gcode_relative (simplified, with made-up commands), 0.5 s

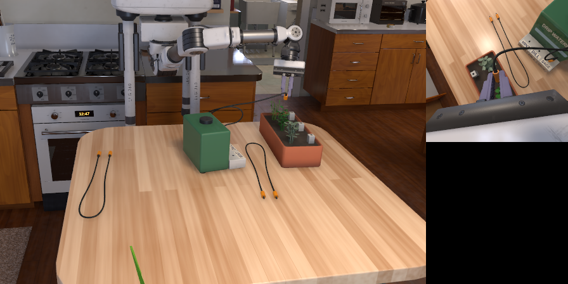R 679 402 243, 48 -18 -86, -33 -94 1, 12. Base. Camera 2189 -178 737, -90 19 -40, 19 98 4

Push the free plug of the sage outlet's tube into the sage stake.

G91 G1 X35.8 Y77.2 Z-35.3 A-5.0 B-12.7 C-8.5 S1.3
